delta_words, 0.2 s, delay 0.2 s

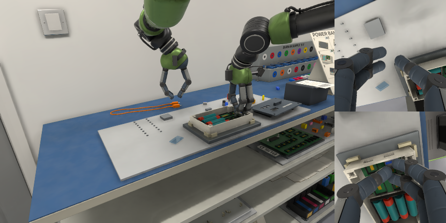R 219 251 629, 3 100 -5, 30 -6 -95, 0, tips 0 -6 144, 12 11 147, -12 3 145. L 15 199 684, -2 100 0, 100 2 4, 12, tips 0 15 146, 12 -14 146, -12 -14 146. Base. Camera 308, -3 36 93, 100 7 0

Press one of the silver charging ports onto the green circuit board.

R right 2 up 10 tipaway 0 open 7t500493501i500500499m500509501 L right 72 away 76 tipaway 1 ccw 3 tipleft 1 open 1t500501500i500501500m500501500 B500500500
